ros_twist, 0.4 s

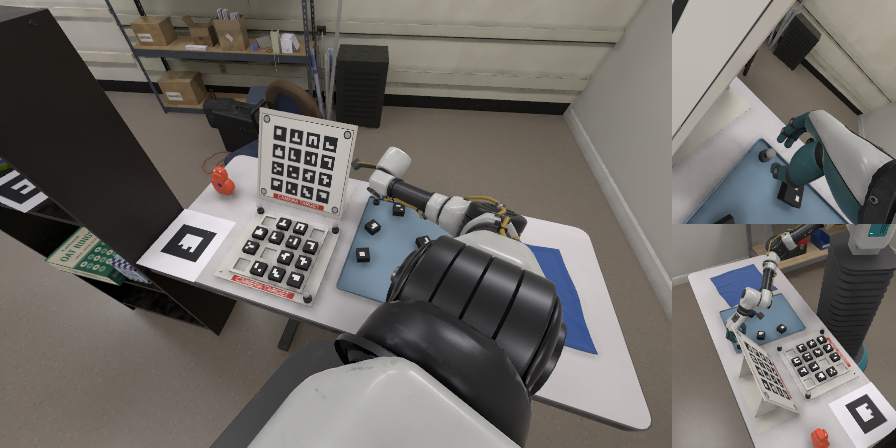R 355 -679 81, -1 2 -100, 55 -83 -2, 32, tips 15 24 124, 24 70 125, 6 70 125, -10 40 66, -22 39 59. Base. Head -50 51. Camera 42 -65 732, 40 -48 -78, -77 -64 0

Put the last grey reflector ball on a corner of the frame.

twist: {linear: {x: 0.003, y: -0.007, z: -0.032}, angular: {x: -0.01, y: 0.00, z: 0.04}}
gripper: {position: 0.032}
thumb: {thumb_x: 0.000, thumb_y: 0.000, thumb_z: 0.000}
index: {index_x: 0.000, index_y: 0.000, index_z: 0.000}
middle: {middle_x: 0.000, middle_y: 0.000, middle_z: 0.000}
ring: {ring_x: 0.000, ring_y: 0.000, ring_z: 0.000}
little: {little_x: 0.000, little_y: 0.000, little_z: 0.000}
cmd_vel: {linear: {x: 0.000, y: 0.000}, angular: {z: 0.000}}
head: {pan: 0.00, tilt: 0.00}
